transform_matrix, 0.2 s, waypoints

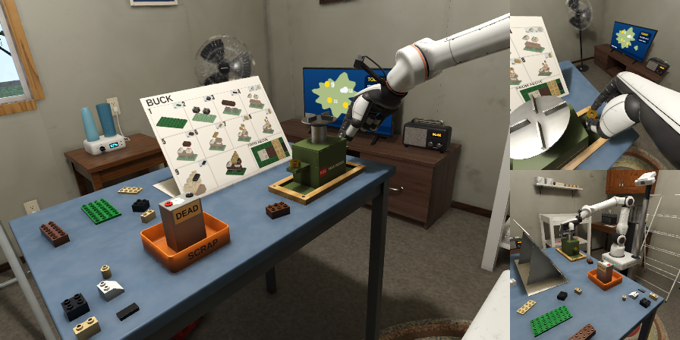R 609 -101 97, 40 31 -86, 63 -78 1, 10, tips 20 44 176, 22 88 178, 9 64 89, -15 61 80, -31 59 72. Base. Camera 71 690 398, 71 -60 -37, -67 -74 -9
matrix: 0.668 0.629 0.398 0.609 0.545 -0.778 0.313 -0.101 0.507 0.007 -0.862 0.097; gripper: 0.010; thumb: 0.020 0.044 0.176; index: 0.022 0.088 0.178; middle: 0.009 0.064 0.089; ring: -0.015 0.061 0.080; little: -0.031 0.059 0.072
base: 0.000 0.000 0.000

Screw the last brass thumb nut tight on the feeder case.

matrix: 0.626 0.685 0.373 0.609 0.593 -0.729 0.342 -0.101 0.506 0.007 -0.862 0.098; gripper: 0.011; thumb: 0.020 0.043 0.176; middle: 0.009 0.063 0.090; ring: -0.014 0.061 0.080; little: -0.030 0.058 0.073
